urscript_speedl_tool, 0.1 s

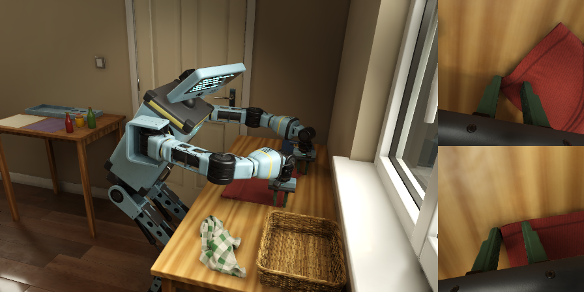R 284 723 1178, 0 100 0, -97 0 24, 31. L 459 723 1499, 1 100 0, -96 1 27, 28. Base. Camera 1508, 1 37 93, 100 -3 0

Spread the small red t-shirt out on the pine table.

speedl(in_tool([0.005, 0.013, 0.000, 0.00, 0.00, 0.00]), a=5) # right
rq_move(209) # right
speedl(in_tool([-0.004, 0.009, 0.000, 0.00, 0.00, 0.00]), a=5) # left
rq_move(212) # left
set_base([0.000, 0.000, 0.00])
